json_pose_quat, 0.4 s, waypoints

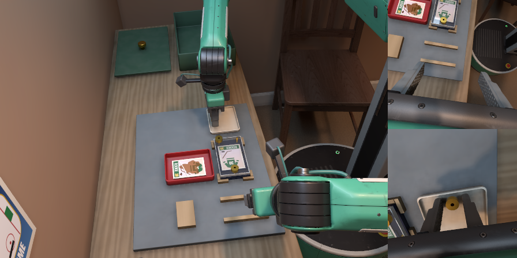R 537 20 830, 0 0 -100, -6 -100 0, 32. L 494 425 976, -3 -61 -79, -100 6 -1, 90. Camera 680 830 1603, -7 -71 -70, -99 15 -6
{"right": {"position": [0.537, 0.020, 0.830], "rotation": [0.000, -1.000, 0.031, -0.001], "gripper": 0.032}, "left": {"position": [0.494, 0.425, 0.976], "rotation": [0.233, 0.648, -0.691, 0.222], "gripper": 0.090}}

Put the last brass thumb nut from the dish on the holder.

{"right": {"position": [0.537, 0.020, 0.836], "rotation": [0.000, -1.000, 0.018, 0.000], "gripper": 0.000}}
